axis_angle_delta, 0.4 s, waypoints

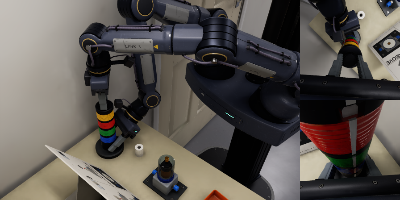R 551 -156 832, 77 -6 -64, -8 -100 0, 55. L 548 -156 1025, 0 0 -100, 52 85 0, 31. Base. Camera 822 477 1622, -44 -61 -66, -82 58 1

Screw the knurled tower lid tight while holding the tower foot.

right position: 0.0 0.0 -0.1; rotation: -0.60 0.80 -0.08 0.5; gripper: 4.5
left position: 0.1 0.0 -0.2; rotation: 0.00 0.01 -1.00 5.2; gripper: 4.3
base: 0.0 0.0 0.0
